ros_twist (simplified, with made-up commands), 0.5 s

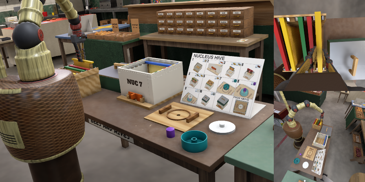R 677 338 233, -1 0 -100, 97 -25 0, 19. Base. Camera -771 -1105 676, 77 54 -35, 53 -84 -12

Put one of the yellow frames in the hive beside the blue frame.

twist: {linear: {x: -0.001, y: -0.011, z: 0.233}, angular: {x: 0.00, y: 0.00, z: 0.00}}
gripper: {position: 0.009}
cmd_vel: {linear: {x: 0.000, y: 0.000}, angular: {z: 0.000}}
